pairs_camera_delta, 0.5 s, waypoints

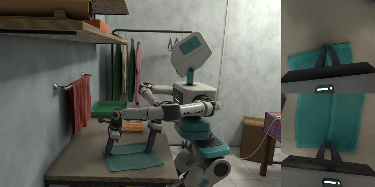R 51 336 1343, -24 97 6, -26 -12 96, 20. L -192 341 1279, -29 90 33, -21 -40 89, 20. Base. Camera 1349, 3 -98 -20

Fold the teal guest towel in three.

R: position x=+4 y=-3 z=-12 rotation rx=+0.1 ry=-1.0 rz=-0.2 grip=+6 | L: position x=+9 y=-14 z=-33 rotation rx=-2.7 ry=-0.4 rz=-0.2 grip=+6 | base forward=+0 left=+0 turn_left=+0.0
